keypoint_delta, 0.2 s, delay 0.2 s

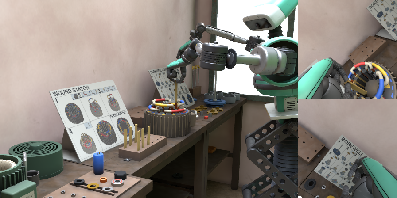R 224 186 2186, 11 99 -6, -88 12 46, 12, tips 18 28 107, 17 67 107, 7 43 74, -10 40 65, -22 39 59. L 128 250 1743, -10 99 6, 80 11 -60, 0, tips 18 -36 106, 19 -51 108, 6 -45 64, -10 -42 57, -21 -41 52. Base. Camera 1250, 0 18 98, 100 -1 0

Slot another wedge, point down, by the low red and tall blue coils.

R500500500504499497496500501t500500500i500500500m500500500r500500500l500500500 L501529502503501497496500503t501496498i501504498m500500500r500500500l500500500 B500500500
